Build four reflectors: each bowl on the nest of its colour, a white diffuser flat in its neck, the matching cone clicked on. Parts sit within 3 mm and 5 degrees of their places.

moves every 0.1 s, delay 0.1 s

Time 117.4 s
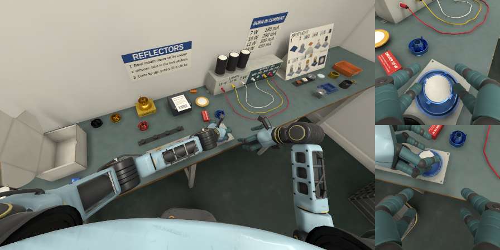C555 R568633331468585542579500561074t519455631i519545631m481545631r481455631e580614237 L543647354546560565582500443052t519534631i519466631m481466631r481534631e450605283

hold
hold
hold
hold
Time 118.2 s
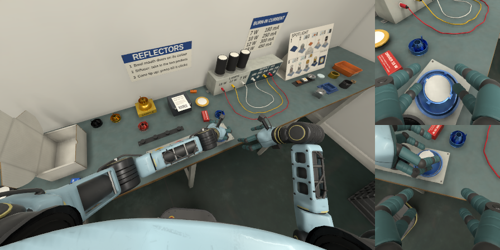C555 R568633331468585542579500561074t519455631i519545631m481545631r481455631e580614237 L543647354546560565582500443052t519534631i519466631m481466631r481534631e450605283

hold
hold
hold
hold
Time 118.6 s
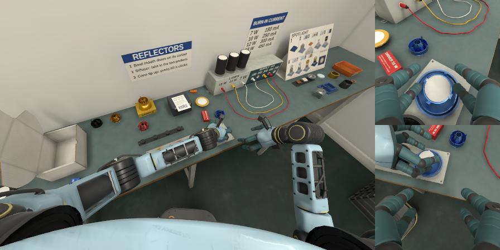C555 R568633331468585542579500561074t519455631i519545631m481545631r481455631e580614237 L543647354546560565582500443052t519534631i519466631m481466631r481534631e450605283

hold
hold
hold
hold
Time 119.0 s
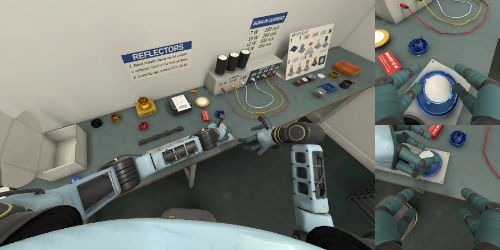C555 R568633331468585542579500561074t519455631i519545631m481545631r481455631e580614237 L543647354546560565582500443052t519534631i519466631m481466631r481534631e450605283

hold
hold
L496490499
R498499500 L490482499499500501500
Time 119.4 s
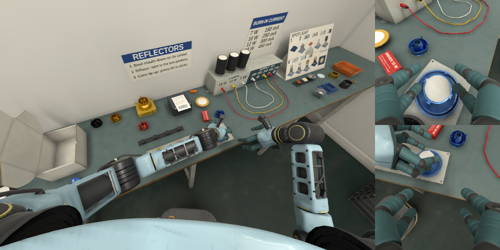C555 R568633331468585542579500561074t519455631i519545631m481545631r481455631e580614237 L543647354546560565582500443052t519534631i519466631m481466631r481534631e450605283

R495499508500503500500 L474475498496500503500
R491499518500507500500 L458476498492500505500t500506499i500494500m500494500r500506500
R486500534500513500500 L444478497489500507500t500511499i500489500m500489500r500511500e455493511
R482500546501518500500 L437481497488500508500t500510500e452489511
